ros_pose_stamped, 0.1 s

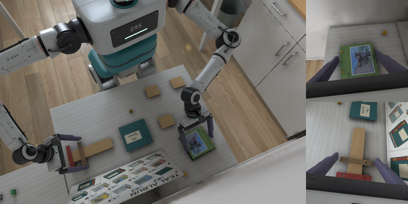R 347 -417 29, 10 53 -84, 98 -19 0, 128. L 587 62 33, 57 -5 -82, -8 -100 0, 128. Base. Camera 681 -284 1024, -34 25 -90, 54 84 3
right_pose: {position: {x: 0.3474, y: -0.4175, z: 0.0286}, orientation: {x: -0.739, y: -0.611, z: -0.218, w: 0.181}}
right_gripper: {position: 0.1279}
left_pose: {position: {x: 0.5869, y: 0.0621, z: 0.0328}, orientation: {x: 0.954, y: -0.037, z: 0.297, w: 0.013}}
left_gripper: {position: 0.1280}
base: {forward: 0.0000, left: 0.0000, turn_left: 0.000}

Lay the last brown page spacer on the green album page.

right_pose: {position: {x: 0.3474, y: -0.4175, z: 0.0285}, orientation: {x: -0.739, y: -0.611, z: -0.218, w: 0.181}}
right_gripper: {position: 0.1059}
left_pose: {position: {x: 0.5816, y: 0.0615, z: 0.0498}, orientation: {x: 0.953, y: -0.051, z: 0.297, w: 0.018}}
base: {forward: 0.0000, left: 0.0000, turn_left: 0.001}
